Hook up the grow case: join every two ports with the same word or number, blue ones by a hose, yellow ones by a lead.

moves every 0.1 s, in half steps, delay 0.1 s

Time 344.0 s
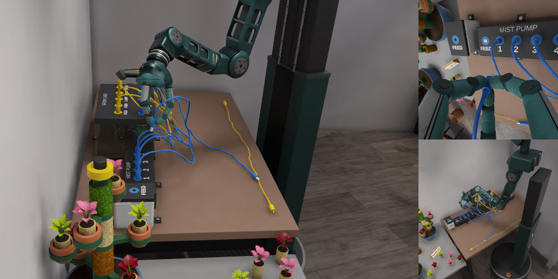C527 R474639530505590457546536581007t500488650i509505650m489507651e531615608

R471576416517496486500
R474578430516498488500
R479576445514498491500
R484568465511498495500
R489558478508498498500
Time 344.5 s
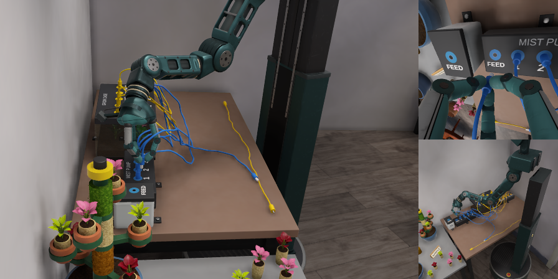C527 R469658512518594471547518587007t500488650i509505650m489507651e516606591

R492544490504500499500
R495530497
R498518500t500521487i474485479m529483477
Rt500516491i479488485m523487484
R500502500
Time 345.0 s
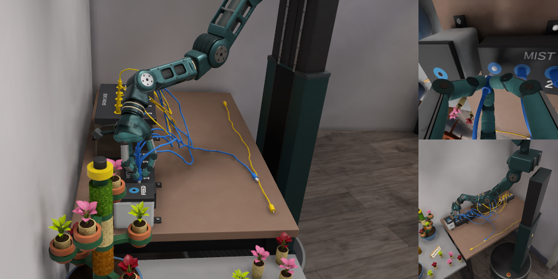C527 R468667510519595473547515587007t500488650i510506650m489507651e512601585

Rt500517491
hold
hold
hold
R494506501502500498500t500519489i477487483m525486482
R488512503503498495500t500520488i476486482m526485481
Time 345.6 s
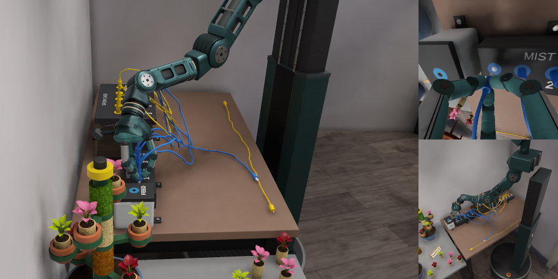C527 R468667510519595473547515587008t500487651i510506650m489507651e512601585

R492512502
R500510500500500498500m526485480
R506508499
R506506499
R504510501502500502500
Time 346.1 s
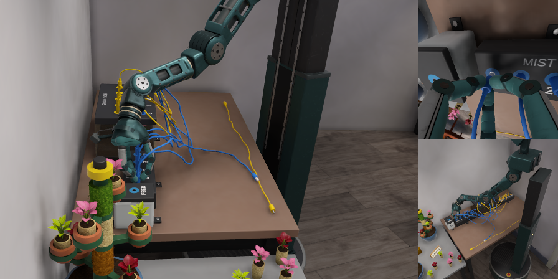C527 R467670510521594474547513587008t500487651i510506650m489507651e509598584

R500514502
R502518500505500503500t500521487i474485480m528484479
R504522499505500503500t500524485i471483476m531482475
R504522499505500503500t500527482i468482472m534480470
R504526501t500528481i467481470m535480468
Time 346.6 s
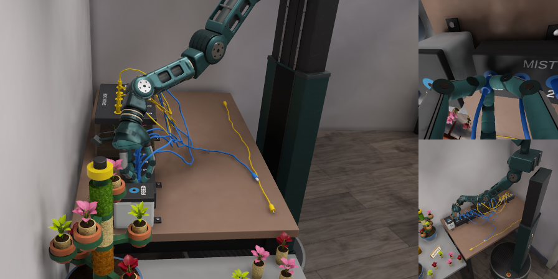C527 R467672510519595476547513588007t500488650i510505650m489507651e509597582

R506532501504498501500
R506536501m535480469
R506532501
R506526501
R504512499
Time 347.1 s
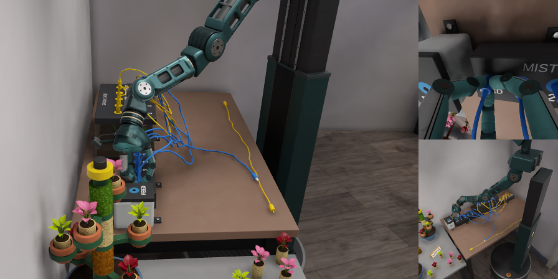C527 R467674510518596477546512588007t500488650i509505650m489507650e508595580

R502498500
R502496500
hold
Rt500525484i470483474m532481473
Rt500524484i471483475m531482474
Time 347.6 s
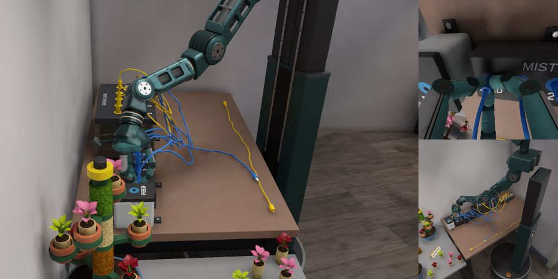C527 R467673510518596479546511588007t500488650i509505650m489506651e509597582

Rt500523486i472484477m530483476
Rt500516491i480488485m523487484
Rt500502498i496498497m506496496
Rt500491502i508505502m494504501
R500498500t500490502i510506503m492505502
Rt500490502i511506503m491505502
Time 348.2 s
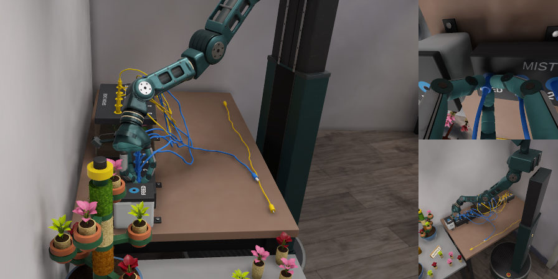C527 R467673510518596478546511588012t500485651i511507650m488507651e509597582

Rt500496501i505503502m493504502
Rt500499500i501501500m495503501
R500498502t500499500i503502500m494503500
R499486504t500493500i510505500m490506500
R495470507t500487500i513507500m485509499
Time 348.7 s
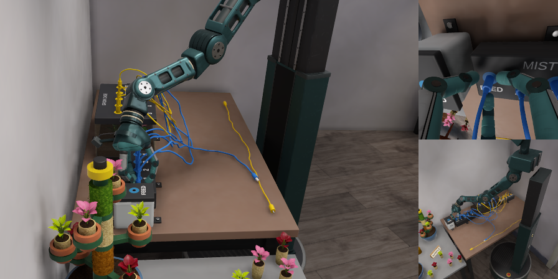C527 R467673510518596478546511588032t500476653i520511653m477513653e509597582

R489446515t500486500i512507500m484509498
R483428526m487508498
R476410538t500496500
R477406544500500500500m498501500
R500422535497494505500m502499501
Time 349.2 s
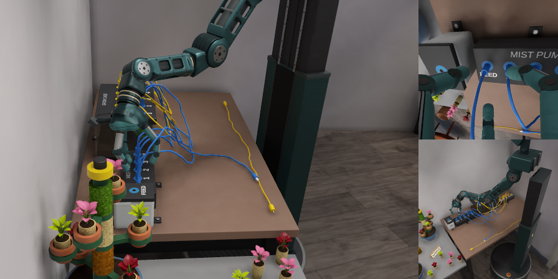C527 R463658516518596478546512588067t500461653i534519653m459524651e511601587

R530450524494486512500m505497501
R550472513490478519500m506496501
R557486506488474521500t500503500i497498500m501499501
R560494501486472522500t500509500i492496500m504498501
R560498501486472522500t500513500i489494500m508495500
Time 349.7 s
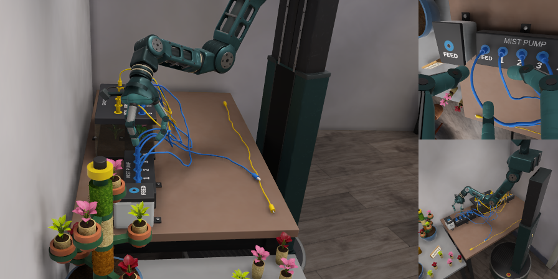C527 R469645522511596474534521592064t500461653i534520653m463521652e519609595

R560502503484472522500t500513500i489494500m511494500
R564506502484472522500t500506500i495497500m511494500
R564508504484472522500t500505500i495497500m511494500
R565510506486472522500t500509496i489494495m510494496
R565514508486472520500t500502500i498499500m502499500
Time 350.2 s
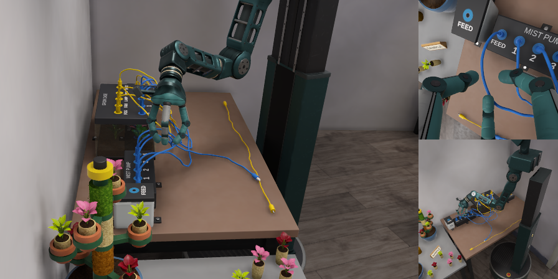C527 R486646522498592462502539592035t500476653i522513653m476514653e533615605

R564516510486470520500t500502499i497498499m504498499
R562516511486470520500t500510496i488493494m514492494
R560516513486470520500t500498501i502501501m501500501
R561518517486470518500
R560520519486470518500i508505504
